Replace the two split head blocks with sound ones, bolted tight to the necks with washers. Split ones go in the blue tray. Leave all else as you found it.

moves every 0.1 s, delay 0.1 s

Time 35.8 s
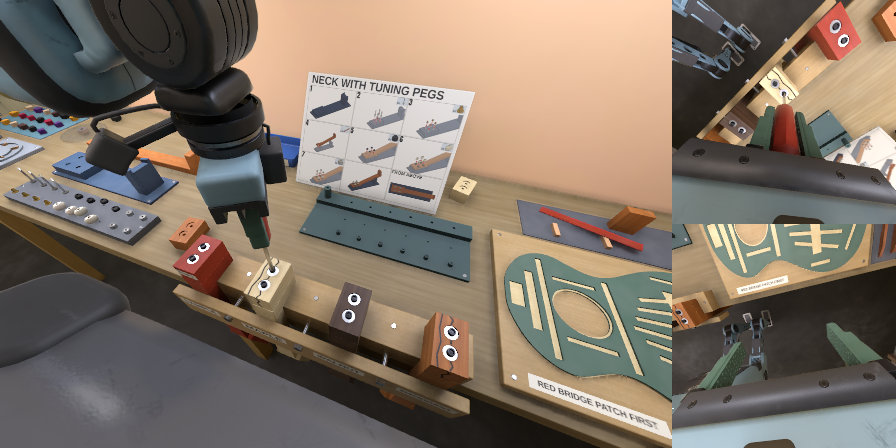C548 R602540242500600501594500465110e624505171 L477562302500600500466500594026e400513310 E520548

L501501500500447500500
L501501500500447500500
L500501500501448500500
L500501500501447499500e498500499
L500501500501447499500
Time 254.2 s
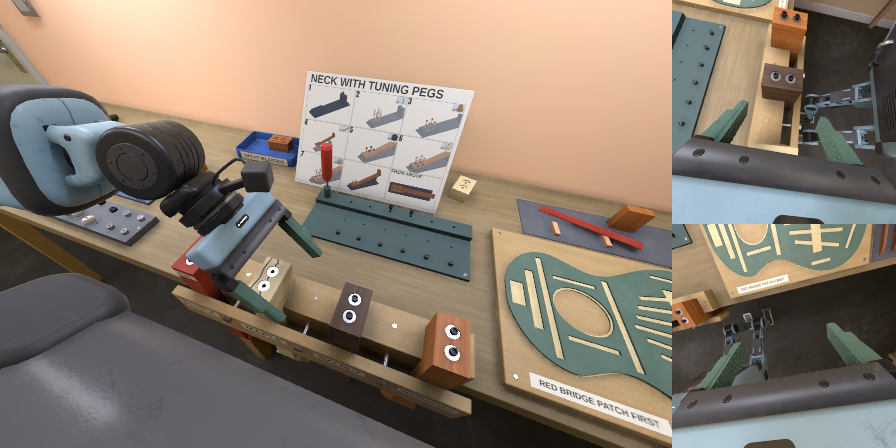C548 R602540242500600501594500465110e624505171 L487576293565572475461503408093e378531299 E520548

L476500511494497491500
L485501507497498494500
L493501503
hold
hold
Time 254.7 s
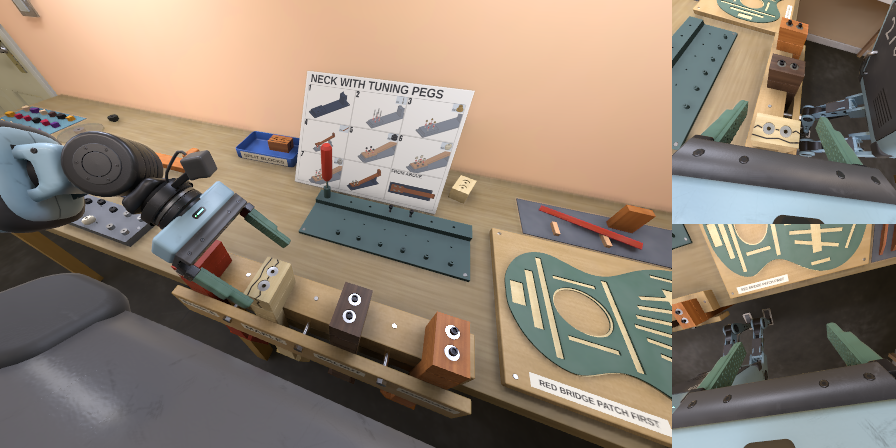C548 R602540242500600501594500465110e624505171 L477576297574561473466500406093e365541284 E520548

L501505501
L500511501
L499519501
L499523502
L500521502
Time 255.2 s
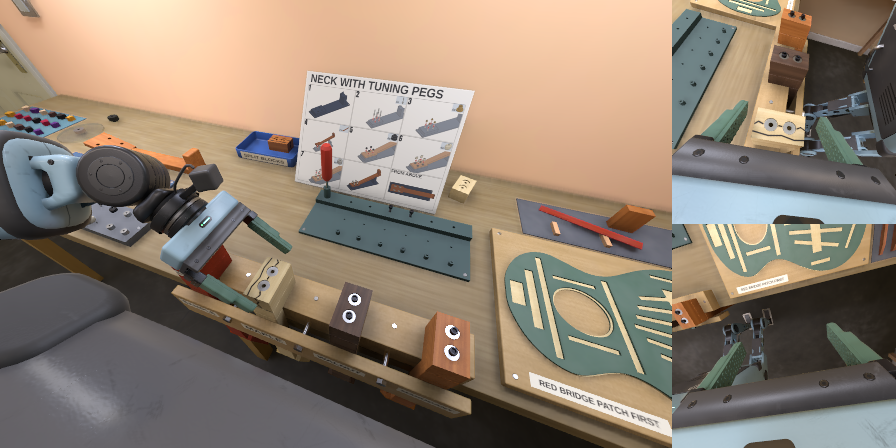C548 R602540242500600501594500465110e624505171 L477582298574562473466500406093e365542284 E520548

L500514501
L500507500
hold
hold
hold
L500500500499500500460
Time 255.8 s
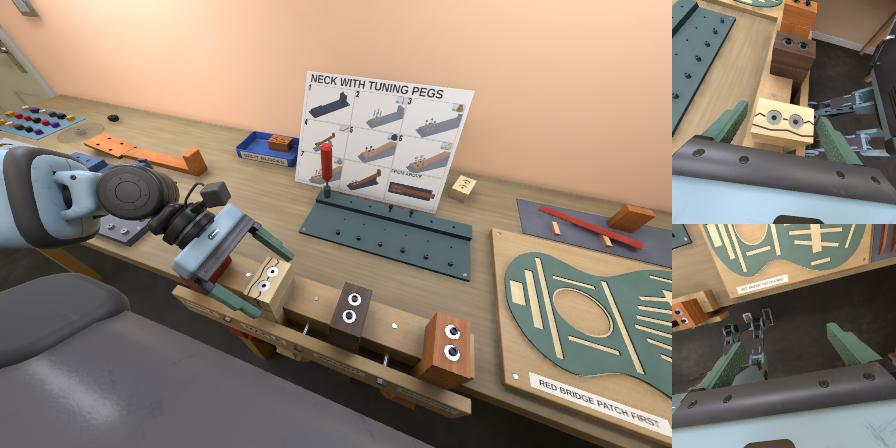C548 R602540242500600501594500465110e624505171 L477587298574562473466500406093e365543285 E520548

L500500500499500500460
L500500500500500500460
L500500500500500500460
L500500500500500500490
L500500500500500500490
L500500500500500500490
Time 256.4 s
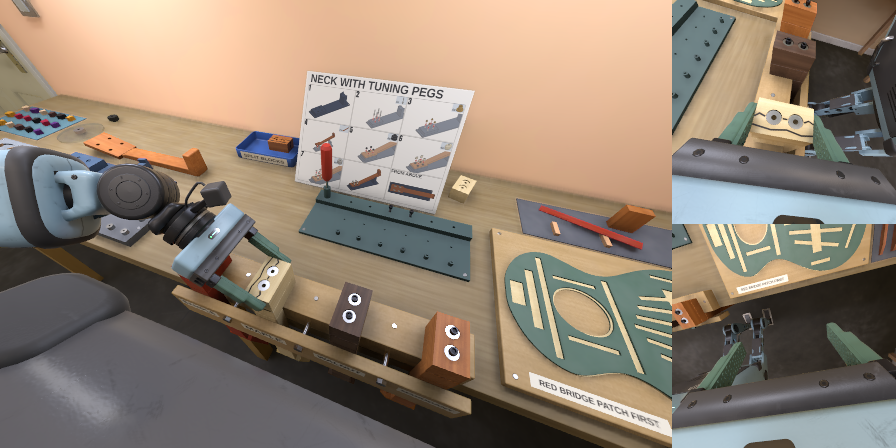C548 R602540242500600501594500465110e624505171 L477587298574561473466500406070e365543285 E520548

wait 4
L500493500
L500486502501500501500
L503484511502500505500
L506487522503500509500e514484522
L509495531505500513500e523480529
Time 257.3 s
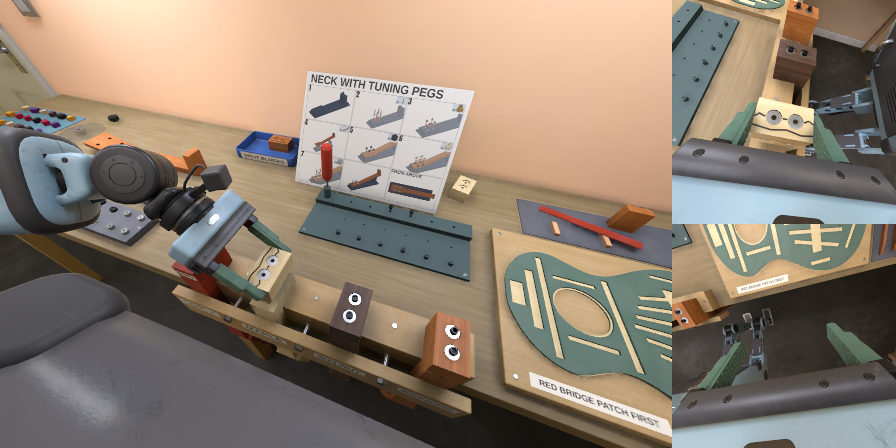C548 R602540242500600501594500465110e624505171 L478582301571566474466500406070e367541287 E520548

L510504536506500515500e528478532
L510513537506500516500
L509518536506500516500
L508524533505500515500
L507526530505499513500
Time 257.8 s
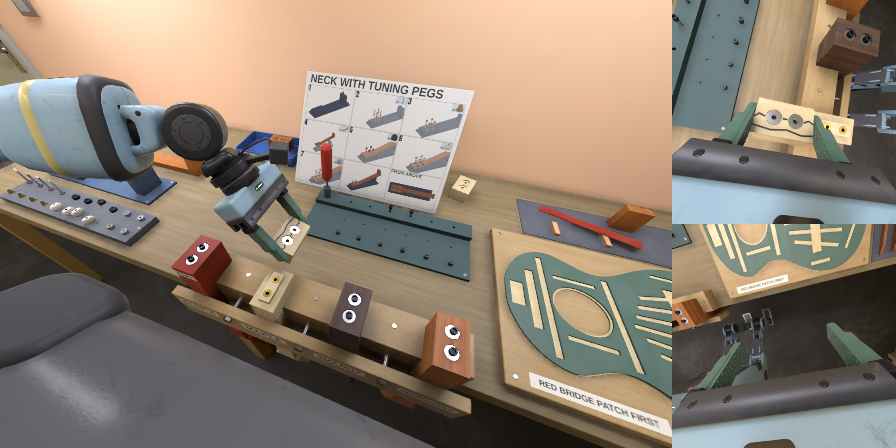C548 R602540242500600501594500465110e624505171 L484587320549585481465500406070e382531303 E520548

L505521522504499509500
L503513513504503505500
L501506506510520500500e508499505
L500502502517538495500e501501501
L500500500519546492500
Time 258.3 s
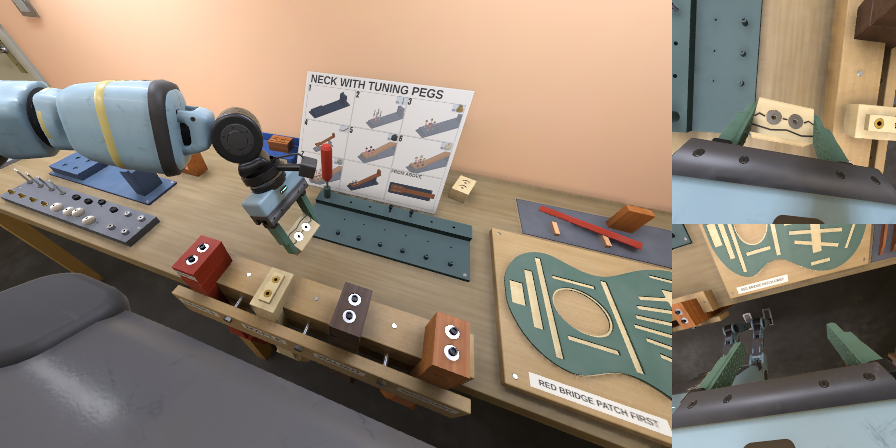C548 R602540242500600501594500465110e624505171 L486596329538592486447509415070e393530311 E520548

L500500499519547492500
L500499500519548493500
L500500500519548493500e500503501
L500500500519548492500
L500499500520548492500
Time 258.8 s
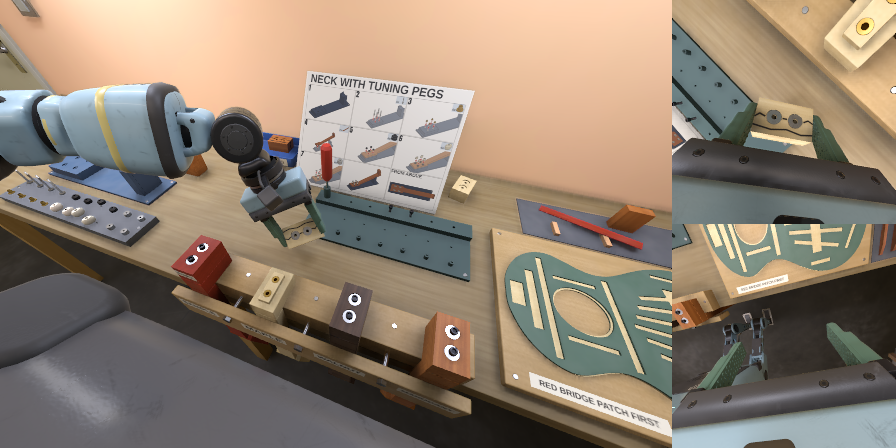C548 R602540242500600501594500465110e624505171 L486596329538591486407538495070e393533311 E520548

L500500500520548492500
L500500500519548492500e499504500
L500500500519548493500
L500499500520548493500
L500500500520548492500e500503500
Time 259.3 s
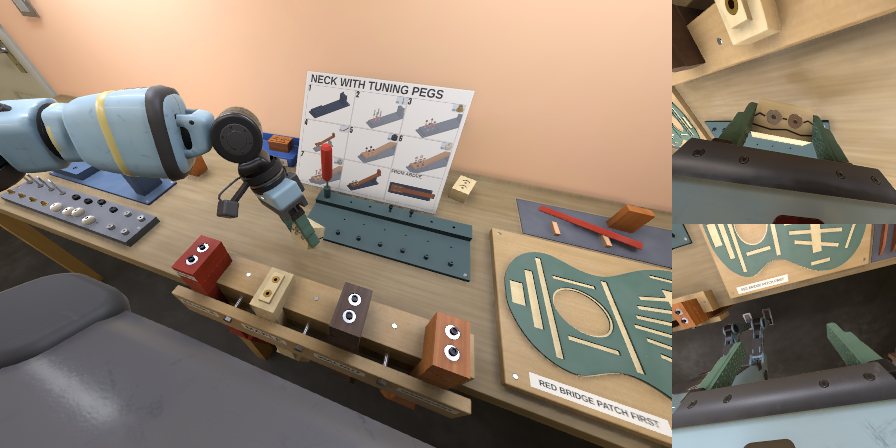C548 R602540242500600501594500465110e624505171 L486596329538591486449534579070e392536311 E520548

L500500500520548492500
L500500500520548492500
L500501500518545493500
L500505500511528493500
L500512500503510493500
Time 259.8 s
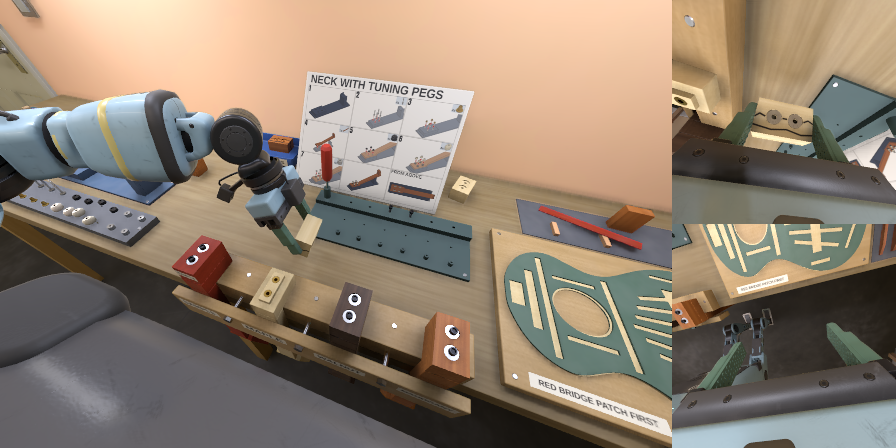C548 R602540242500600501594500465110e624505171 L486596329539591486531502595070e392539311 E520548

L500523499497501490500e491514494
L501529499495500486500e489519492
L502522499494500483500e487520490
L502509499493499482500e487517489
L502501499494500483500
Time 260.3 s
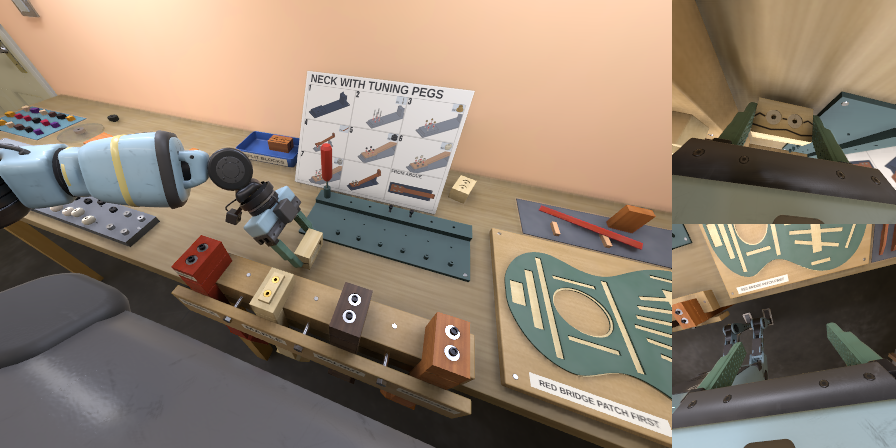C548 R602540242500600501594500465110e624505171 L486607328558578479534500594070e386547308 E520548

L502500499494500484500
L501500500496500488500
L500500501498500492500
L500499500499500496500
hold
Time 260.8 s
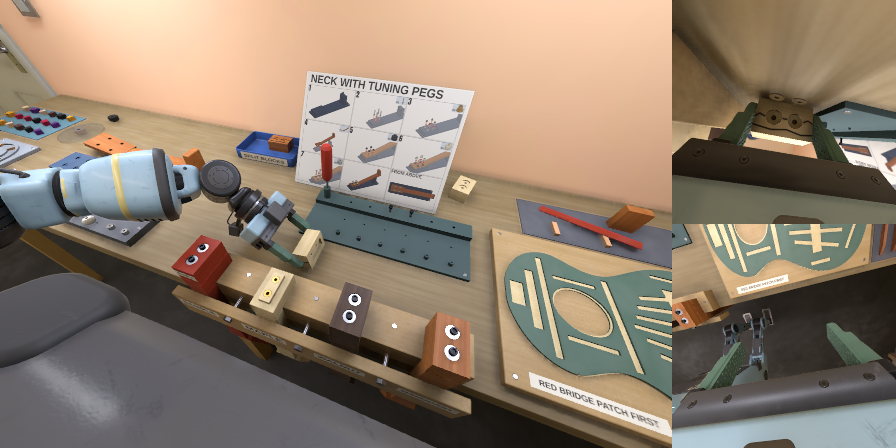C548 R602540242500600501594500465110e624505171 L487607328574562473534500594070e382554304 E520548

hold
hold
L500493500
L500483500
L498468501500501501500
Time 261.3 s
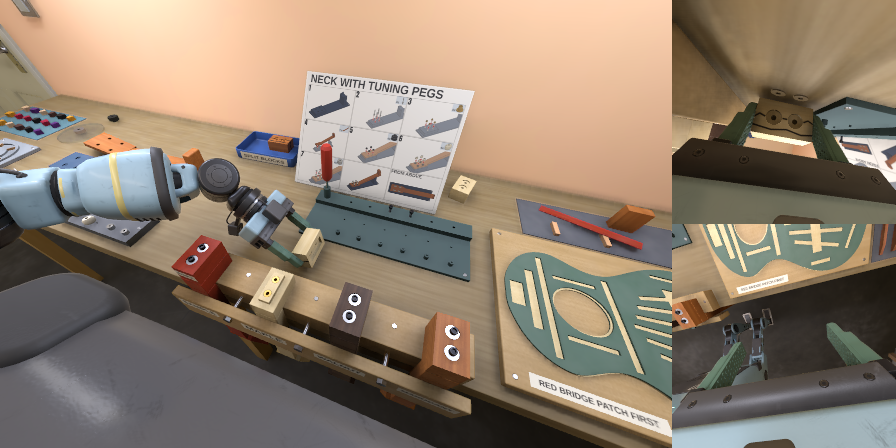C548 R602540242500600501594500465110e624505171 L487605328574562473534500594070e382554303 E520548

L496457502501502502500
L490452506503504504500e498479500
L483453509505506506500e500478501
L476460514507509508500e502482502
L470470517508511510500e502485502
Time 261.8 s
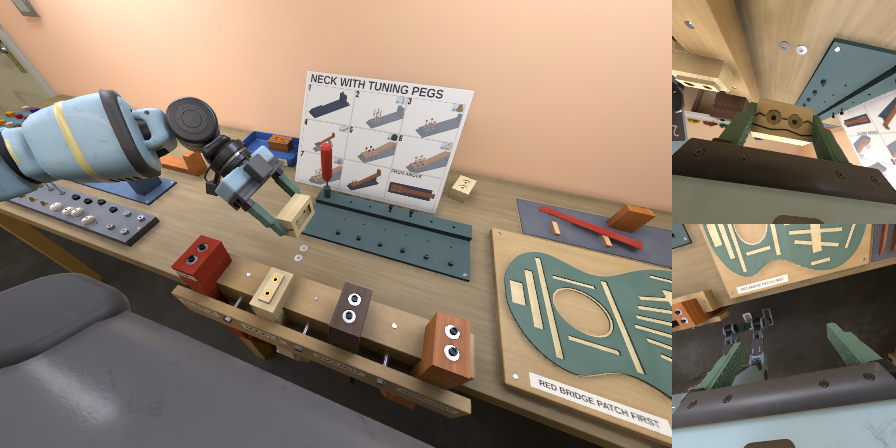C548 R602540242500600501594500465110e624505171 L481582331567568472541497591070e380545303 E520548

L468481518508512511500e506487505
L467489519509512511500e505490504
L468495519509513511500e504492503
L468500519509513512500e504494503
L468501520509512512500e506494504
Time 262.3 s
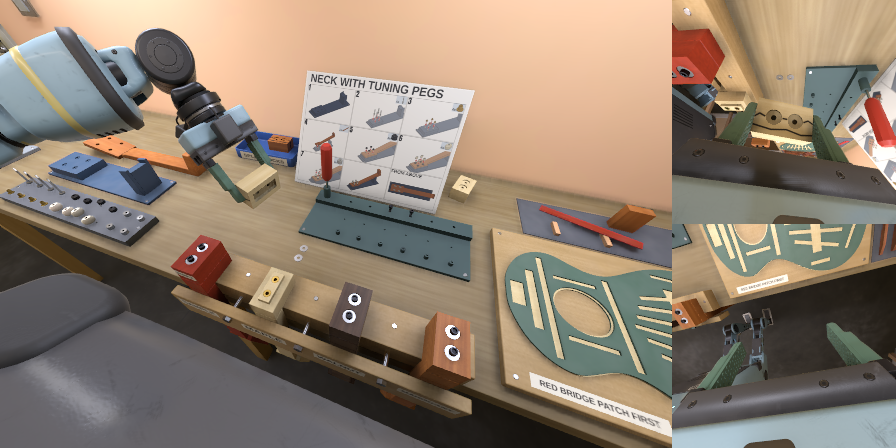C548 R602539242500600501594500465110e624505171 L464574341545584472561493579070e382538304 E520548

L467502520509512511500e504494503
L467502520510512511500
L468504520510512512500
L471501523510512511500
L475503525511513510500
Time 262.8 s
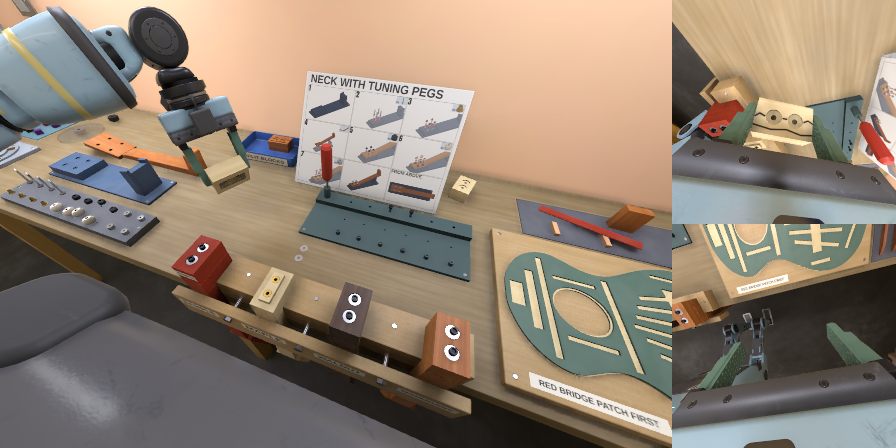C548 R602540242500600501594500465110e624505171 L446575352521596481578496562070e384536306 E520548

L481505527512513508500
L487506529513512507500
L494507532514512505500e507496506
L500507535514512504500
L504507536515511502500
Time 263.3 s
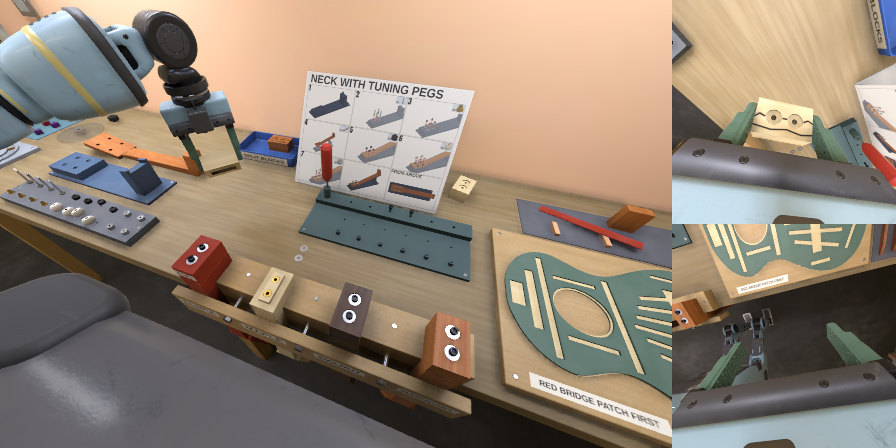C548 R602540242500600501594500465110e624505171 L439578368505600501591495541070e387534308 E520548

L507508536515511501500
L508509536515512501500
L509509537515512502500
L509508537515511501500
L510508537516512501500e508504505
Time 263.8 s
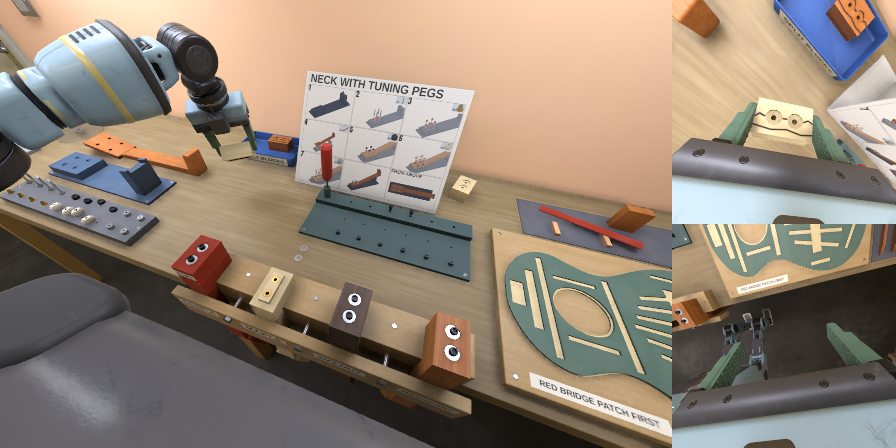C548 R602539242500600501594500465110e624505171 L442582388504596527598491518070e392536312 E520548

L509508536516512501500e508505506
L509507536515512501500e510506507
L509508536515511501500e509508505
L510506537516512501500
L510509536515512501500
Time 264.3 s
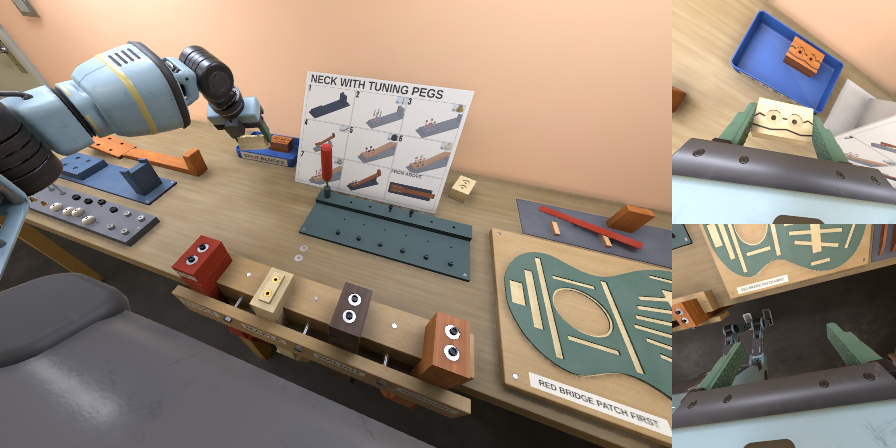C548 R602540242500600501594500465110e624505171 L447586408511585551599492493070e397540315 E520548

L510508535515511501500
L509506534515511501500
L509506531513511500500
L506509521509507500500
L504511511505503500500
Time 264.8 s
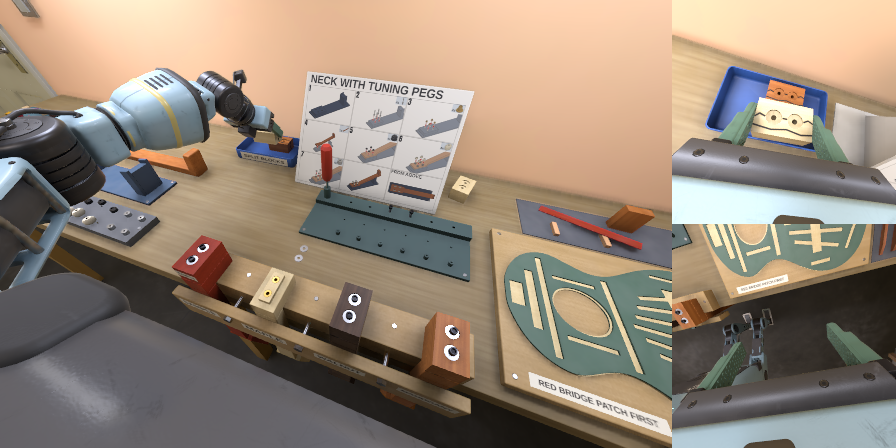C548 R602540242500600501594500465110e624505171 L452590425521571568596499471070e405546319 E520548

L502507505503502500500
hold
hold
hold
L499507497
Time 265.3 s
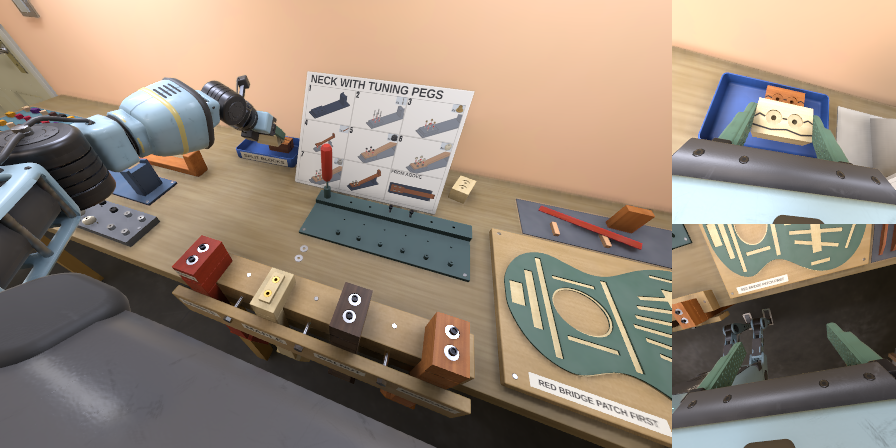C548 R602540242500600501594500465110e624505171 L452593427522568570595500469070e407549319 E520548

L498514496
L498524497500499499500
L500528498
L501525499e504507502
L500516500
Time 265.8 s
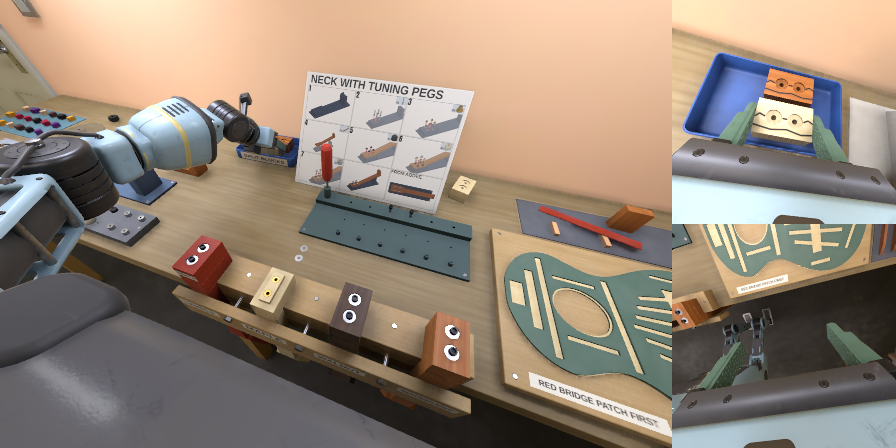C548 R602540242500600501594500465110e624505171 L452603426522568570595500470070e406553319 E520548

L499507500
hold
hold
hold
L499504499498500501516
hold
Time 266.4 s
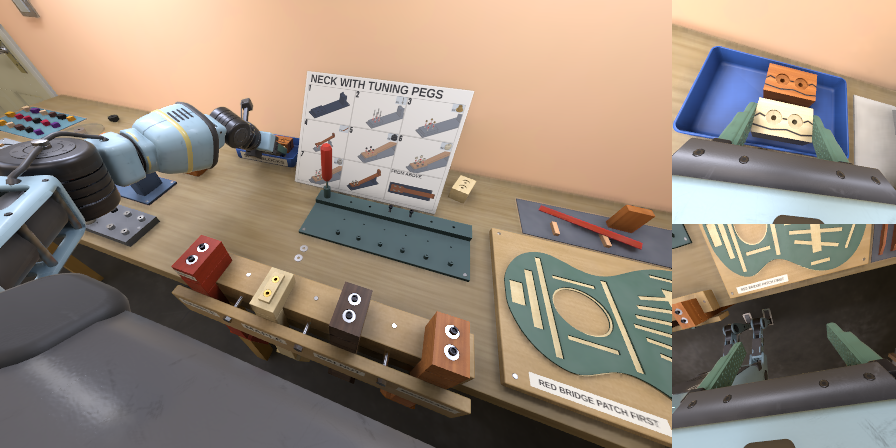C548 R602540242500600501594500465110e624505171 L452605426523567571595500470070e407553319 E520548

hold
hold
hold
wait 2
L500495500500500500508
L500489500
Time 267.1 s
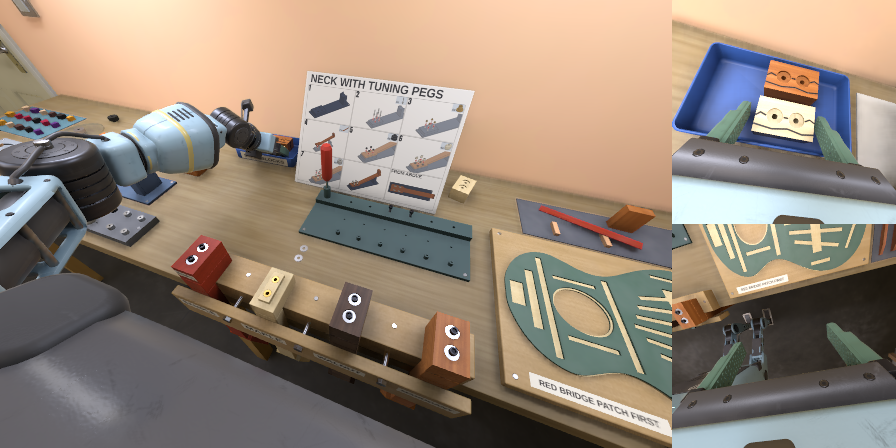C548 R602540242500600501594500465110e624505171 L452606426522568569595500470086e407553319 E520548

L500478500
L500469498500499500500
L499463487500495500500
L499461474499490500500
L498462464498486500500
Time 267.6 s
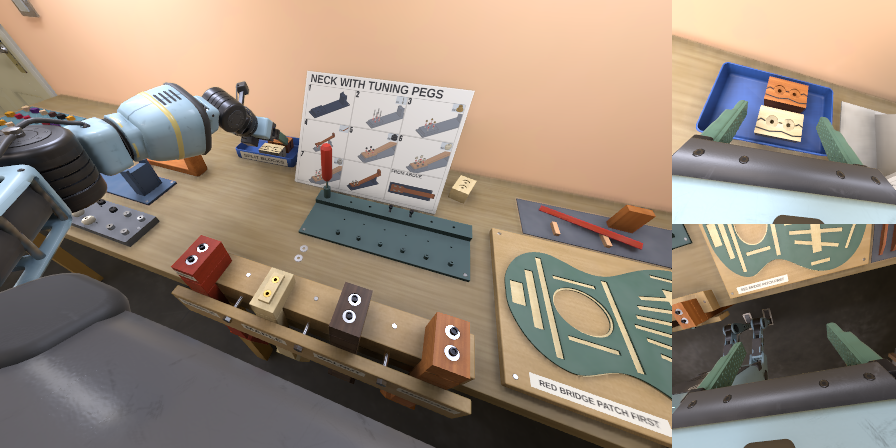C548 R602540242500600501594500465110e624505171 L452593424520568570596500473094e403547318 E520548

L498466459498484500500
L498473455498483500500
L498478452498483499500e486487491
L498485449498483499500e487489491
L498492447497483500500e490494493
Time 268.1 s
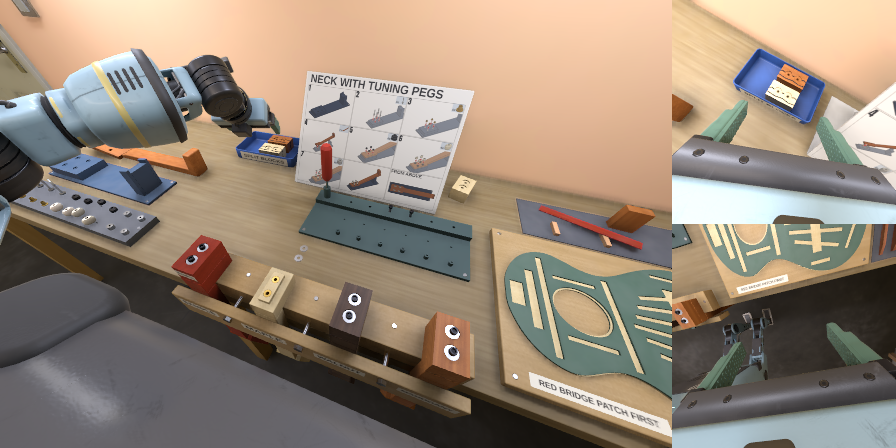C548 R602540242500600501594500465110e624505171 L451577401500571571600498501094e392539312 E520548

L498498445497483500500e493496495
L499498445497484500500
L498501444497484500500
L499501444497483500500
L499501445497483500500
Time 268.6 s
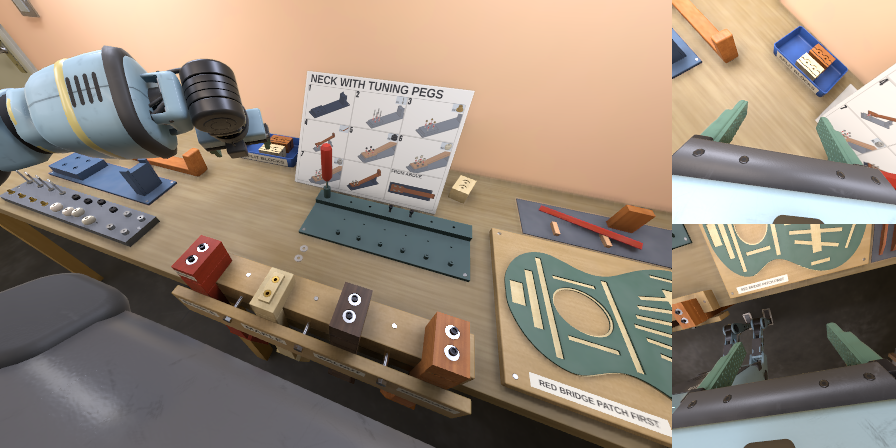C548 R602540242500600501594500465110e624505171 L449574372480573565595498531094e388537309 E520548

L500501445497484500500e508494505
L500500446497485500500e509485505
Re500500501 L499500450497485500500e512479505
L499501462498488500500e511479503
L500502475498493500500e509485502
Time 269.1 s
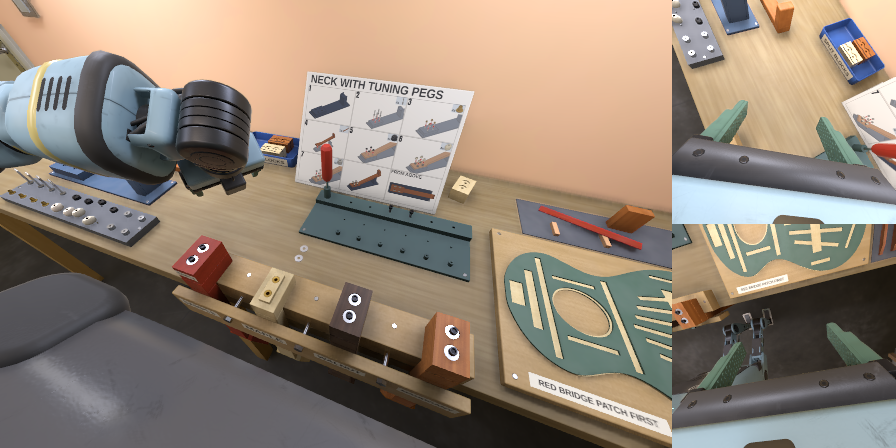C548 R602540242500600501594500465110e624505171 L449574343464576554582499557094e391531311 E520548

L500502487498496500500e505491501
Le503498501
hold
hold
hold
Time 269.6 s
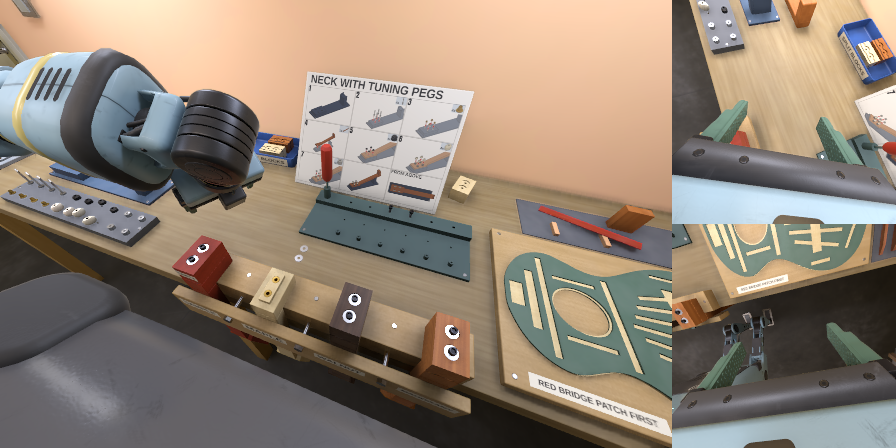C548 R602540242500600501594500465110e624506171 L449575336460577550578500563094e394528311 E520548

B501498498
B502494494
B503489489
B504484485
B505480481
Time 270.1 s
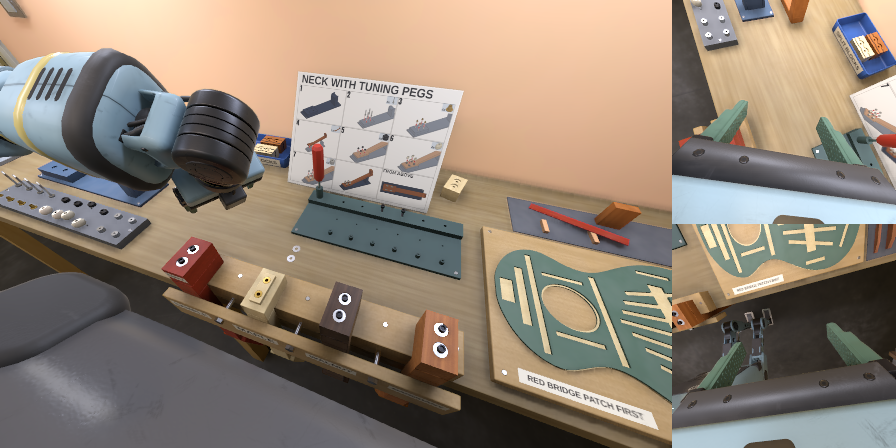C548 R602540242500600501594500465110e624505172 L449575336460577550578500563094e392528311 E520548

B506476477
B507473474
B507470472
B508467469
B509465466
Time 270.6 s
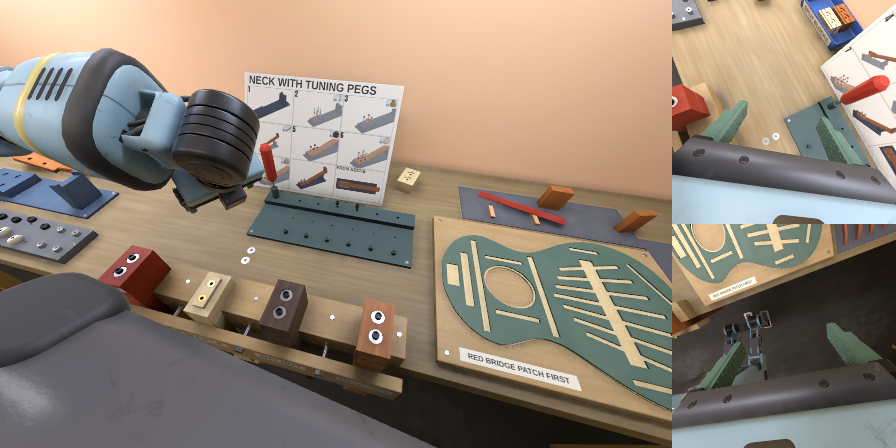C548 R602540242500600501594500465110e623506172 L449575336460577550578500563094e391528310 E520548

B509464465
B509462465
B509462464
B509462464
B509463465
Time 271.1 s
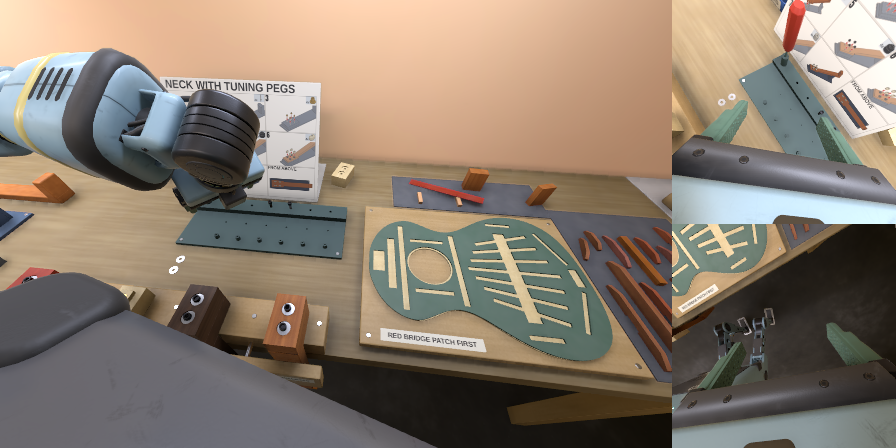C548 R602540242500600501594500465110e623506173 L449575336460577550578500563094e390528310 E520548

B509464466
B508466467
B507468470
B507472473
B507475476
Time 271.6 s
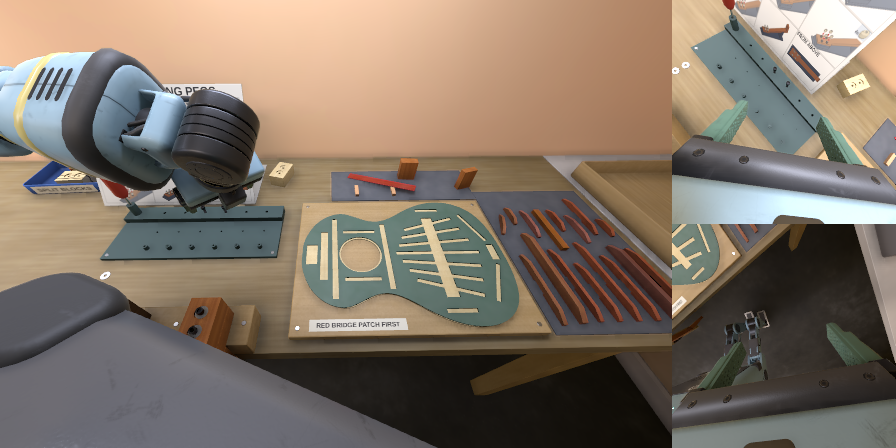C548 R602540242500600501594500465110e623506172 L449575336460577550578500563094e391528310 E520548

B506478479
B504482483
B503486486
B503491491
B502496496
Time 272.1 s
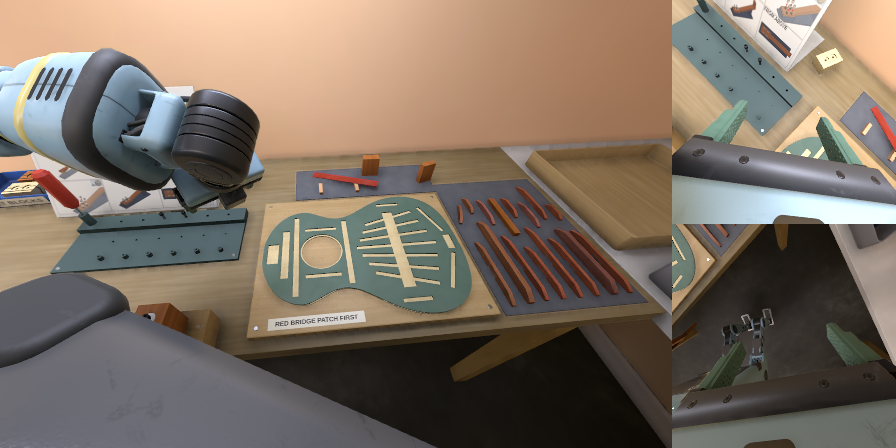C548 R602540242500600501594500465110e624506172 L449575336460577550578500563094e392528311 E520548

hold
hold
hold
hold
hold
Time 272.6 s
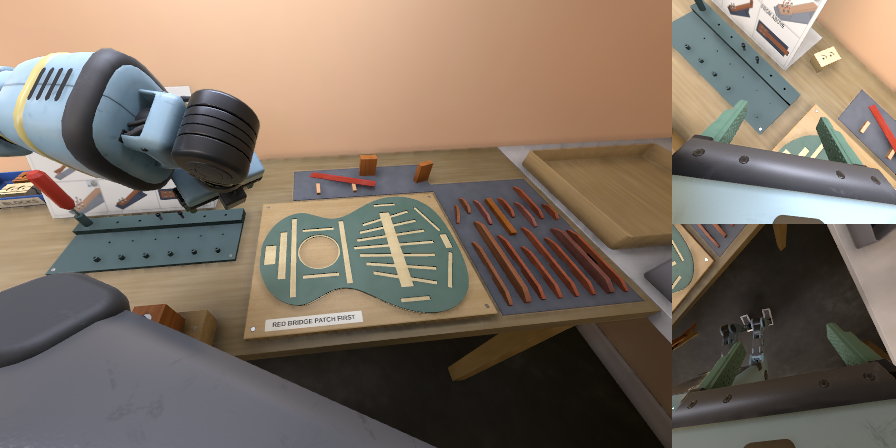C548 R602540242500600501594500465110e625506171 L449575336460577550578500563094e394528311 E520548

hold
hold
L500500501
L498500507500498500500e500496499
L496500515500495500500e500489498
L493501527499492499500e503483497
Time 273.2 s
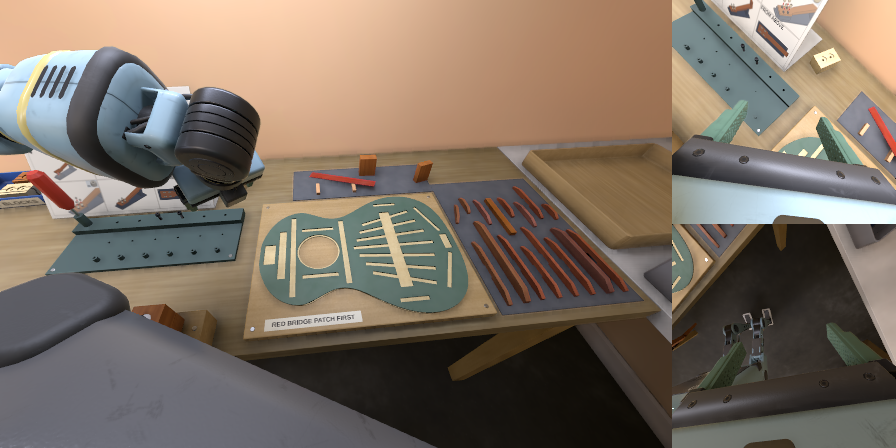C548 R602540242500600501594500465110e624506171 L448575338459577549576500565094e394527311 E520548

L490501538499489498500e506483498
L488501545499486498500e509489502
L488501546499485498500
L488504547499485498500
L488507547499486499500
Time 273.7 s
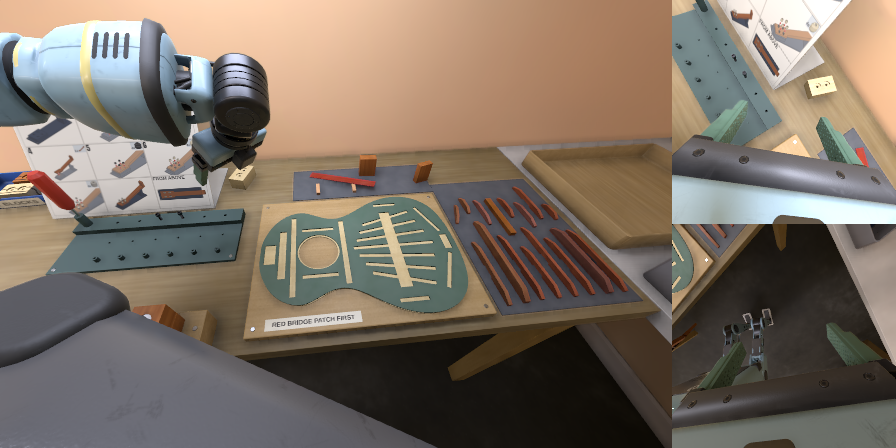C548 R602540242500600501594500465110e624506171 L442575360451579536559500581094e397521312 E520548

L488511546499486499500
L489516544499485499500
L490523542500485498500e530513515
L491528539500486498500
L492530534500487499500
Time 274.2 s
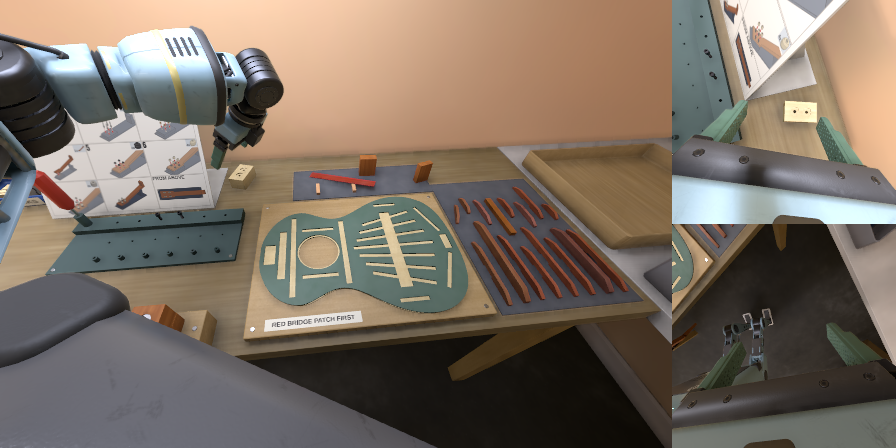C548 R602540242500600501594500465110e624506171 L436584384445581520534500594094e410526319 E520548

L494530528499489499500
L497526518500494499500
L499519507
L500511501500500500500
hold
